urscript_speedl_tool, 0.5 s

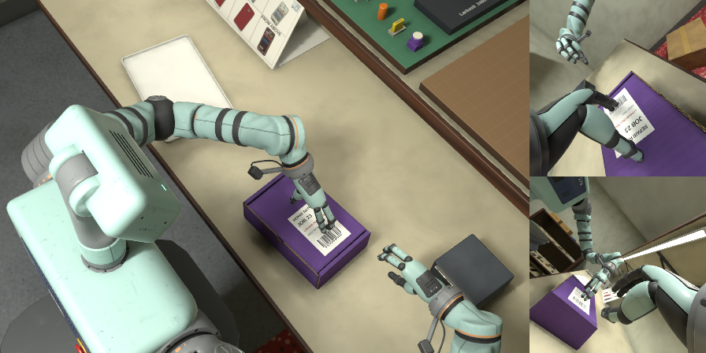R 232 1148 508, -44 69 57, -43 -72 55, 30, tips 13 18 105, 18 61 106, 4 60 105. L 92 1222 659, -1 100 0, -70 -1 71, 80, tips 13 7 104, 17 -85 105, 4 -86 106. Base. Camera 1312, 0 85 52, 100 0 0

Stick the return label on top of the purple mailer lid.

speedl(in_tool([0.000, 0.001, 0.000, 0.00, 0.00, 0.00]), a=5) # right
rq_move(158) # right
set_thumb([0.000, 0.000, 0.000]) # right
set_index([0.000, 0.000, 0.000]) # right
set_middle([0.000, 0.000, 0.000]) # right
speedl(in_tool([0.001, -0.001, 0.022, 0.00, 0.00, 0.00]), a=5) # left
rq_move(0) # left
set_thumb([0.000, 0.000, 0.000]) # left
set_index([0.000, 0.000, 0.000]) # left
set_middle([0.000, 0.000, 0.000]) # left
set_base([0.000, 0.000, 0.000])
